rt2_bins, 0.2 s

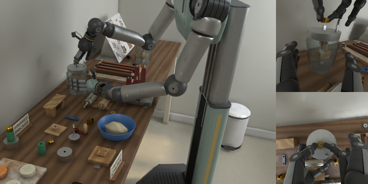R 628 -175 194, 43 -17 -89, -36 -93 0, 14, tips 0 -21 146, 23 78 145, 0 11 146, -23 76 145. L 599 -125 100, 61 -79 -9, -79 -61 1, 126, tips 0 76 145, 23 -74 146, 0 -74 147, -23 -74 146. Base. Camera 475 1311 792, -11 -88 -47, -99 10 6

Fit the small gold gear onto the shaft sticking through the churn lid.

0 127 128 128 128 128 128 255 128 128 128 128 128 128 128 128 128 128 128 128 128 128 128 128 128 128 0 128 128 128 128 128 128 128 128 128 128 128 128 128 128 128
